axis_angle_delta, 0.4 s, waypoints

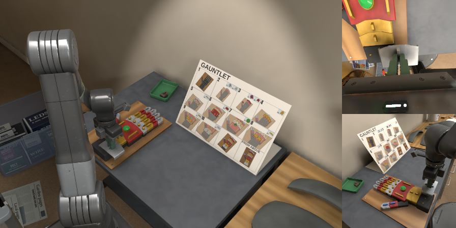R 303 227 86, 0 0 -100, 6 -100 0, 5. Base. Camera -113 -556 1057, 49 53 -69, 73 -68 0

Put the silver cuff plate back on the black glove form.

position: -0.2 5.4 -0.8; rotation: 0.91 0.40 0.05 0.4; gripper: 0.0
base: 0.0 0.0 0.0
